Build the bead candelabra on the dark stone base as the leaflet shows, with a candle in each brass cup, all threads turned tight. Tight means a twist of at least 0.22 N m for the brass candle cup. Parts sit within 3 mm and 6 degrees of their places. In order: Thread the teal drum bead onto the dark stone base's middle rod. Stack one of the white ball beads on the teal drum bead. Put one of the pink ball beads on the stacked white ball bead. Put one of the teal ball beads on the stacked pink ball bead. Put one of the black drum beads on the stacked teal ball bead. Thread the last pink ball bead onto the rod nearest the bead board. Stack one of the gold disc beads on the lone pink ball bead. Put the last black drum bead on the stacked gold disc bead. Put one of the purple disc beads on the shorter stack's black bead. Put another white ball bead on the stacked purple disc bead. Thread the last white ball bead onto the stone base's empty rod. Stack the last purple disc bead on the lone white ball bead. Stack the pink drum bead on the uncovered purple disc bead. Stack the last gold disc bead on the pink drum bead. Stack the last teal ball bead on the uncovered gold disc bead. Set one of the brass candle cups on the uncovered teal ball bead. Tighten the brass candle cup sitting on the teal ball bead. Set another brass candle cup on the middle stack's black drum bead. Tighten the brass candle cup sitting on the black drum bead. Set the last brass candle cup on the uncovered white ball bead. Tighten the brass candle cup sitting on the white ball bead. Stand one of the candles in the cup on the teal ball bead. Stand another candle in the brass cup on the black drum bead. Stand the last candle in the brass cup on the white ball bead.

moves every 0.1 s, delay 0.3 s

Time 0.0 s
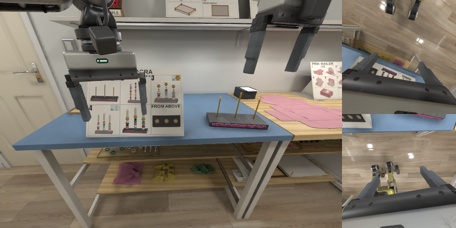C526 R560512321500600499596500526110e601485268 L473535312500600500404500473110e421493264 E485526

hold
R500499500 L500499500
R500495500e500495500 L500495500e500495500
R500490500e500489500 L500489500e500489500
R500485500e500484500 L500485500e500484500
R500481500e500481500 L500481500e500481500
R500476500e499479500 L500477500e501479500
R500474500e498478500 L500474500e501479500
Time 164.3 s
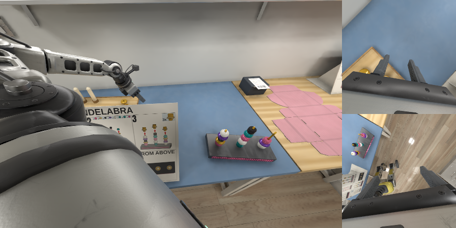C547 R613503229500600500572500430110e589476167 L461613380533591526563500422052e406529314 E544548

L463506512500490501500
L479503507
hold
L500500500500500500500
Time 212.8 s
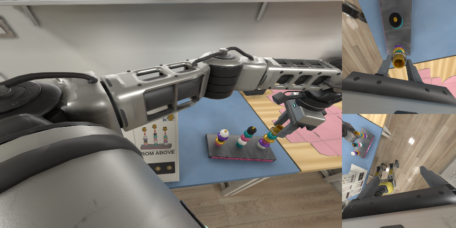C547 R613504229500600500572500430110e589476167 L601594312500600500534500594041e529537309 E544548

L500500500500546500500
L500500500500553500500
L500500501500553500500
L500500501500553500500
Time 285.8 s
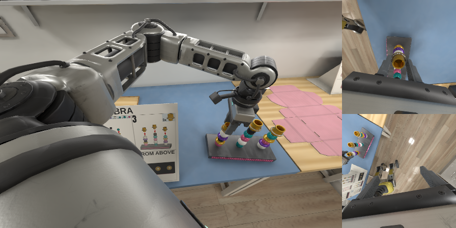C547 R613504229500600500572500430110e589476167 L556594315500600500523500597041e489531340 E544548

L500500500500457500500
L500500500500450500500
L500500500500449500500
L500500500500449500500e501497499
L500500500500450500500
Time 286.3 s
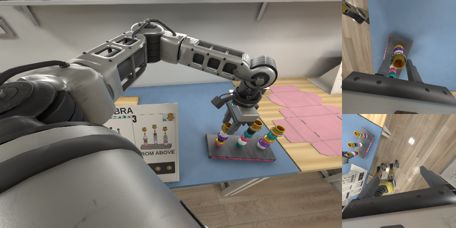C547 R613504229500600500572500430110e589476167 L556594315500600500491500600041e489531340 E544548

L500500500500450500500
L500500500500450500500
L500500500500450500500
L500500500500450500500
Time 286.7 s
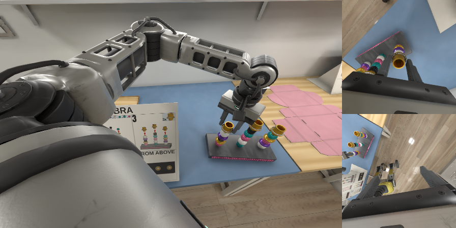C547 R613503229500600500572500430110e589476167 L556593315500600500423500564041e489530340 E544548

L500500500500449500500
L500500500501449500500
L500500500501450500500e500497500
L500500499500450500500
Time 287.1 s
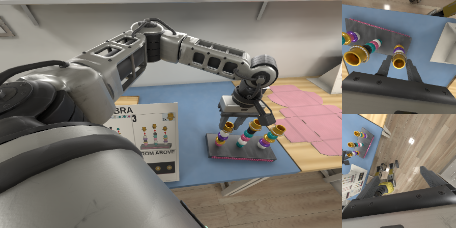C547 R613503229500600500572500430110e589476167 L556594315500600500400500493041e489531340 E544548

L500500500500450499500
L500500500500450499500
L500500500500450500500
L500500500500450500500e502498499
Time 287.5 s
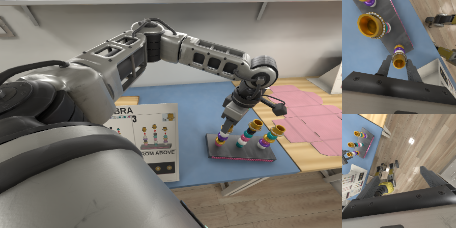C547 R613504229500600500572500430110e589476167 L556594315499600500434500425041e490531340 E544548

L500500500500449500500
L500500500500449500500
L500500500500450500500
L500500500500450500500
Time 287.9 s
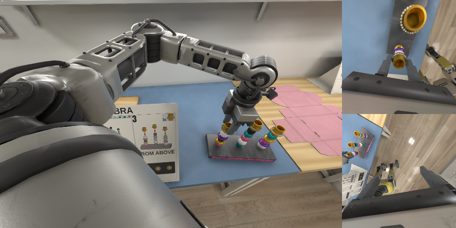C547 R613503229500600500572500430110e589476167 L556594315500600500505500400041e489531340 E544548

L500500499500450500500
L500500500500450500500e500498500
L500500500500450500500
L500500500500449500500
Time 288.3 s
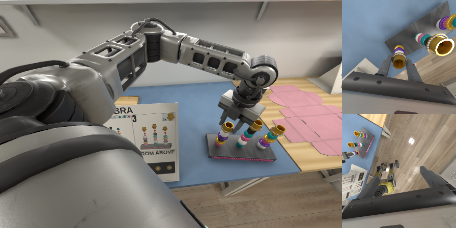C547 R613503229500600500572500430110e589476167 L556594315500600500574500433041e489531340 E544548

L500500500500449500500
L500500500500453500500
L500500500500471500500
hold
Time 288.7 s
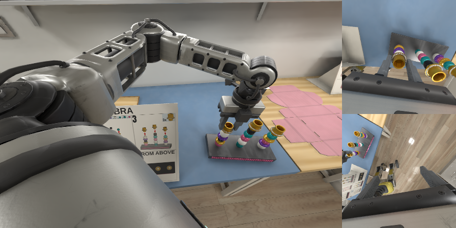C547 R613504229500600500572500430110e589476167 L556594314500600500600500504041e489531340 E544548

hold
hold
L500500500500522500478
L500500500500543500500e502496499
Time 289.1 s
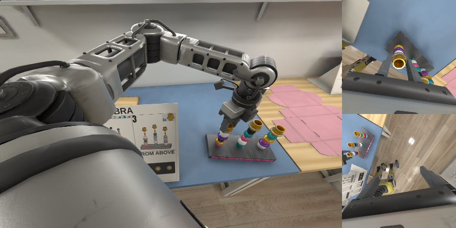C547 R613504229500600500572500430110e589476167 L556594315500600500588500547041e489532340 E544548

L500500500500550500500
L500500500500550500500
L500500500500550500500
L500500500500551500500
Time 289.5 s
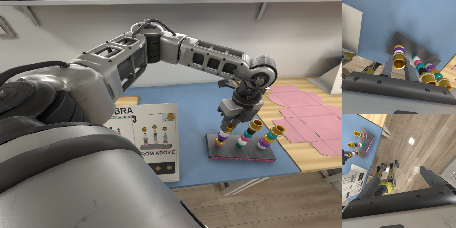C547 R613504229500600500572500430110e589476167 L556594314500600500599500516029e489531340 E544548

L500500500500551500500
L500500500500550500500
L500500500500550500500
L500500500500551500500
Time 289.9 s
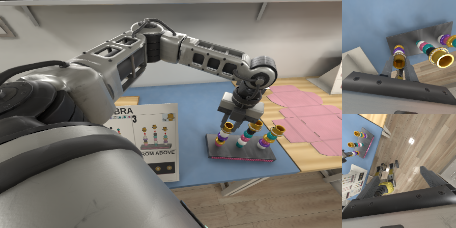C547 R613504229500600500572500430110e589476167 L556594314500600500582500443029e489531340 E544548

L500500500500551500500
L500500500500550500500e501497499
L500500500500550500500
L500500500500550500500
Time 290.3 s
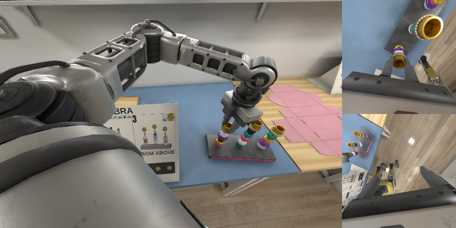C547 R613504229500600500572500430110e589476167 L556594314500600500518500402029e489532340 E544548

L500500500500551500500
L500500500500551500500
L500500500500550500500
L500500500500550500500
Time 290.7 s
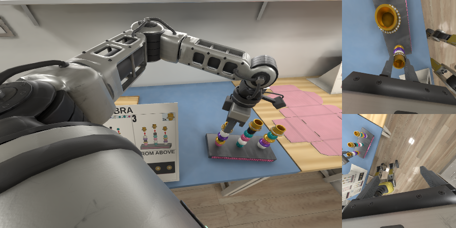C547 R613503229500600500572500430110e589476167 L556594314500600500445500417029e489531340 E544548

L500500500500551500500
L500500500500551500500e500498500
L500500500500550500500
L500500500500550500500
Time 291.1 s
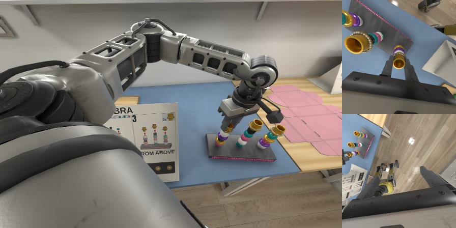C547 R613503229500600500572500430110e589476167 L556594314500600500402500480029e489531340 E544548

L500500500500550500500
L500500500500551500500
L500500500500551500500
L500500500500550500500
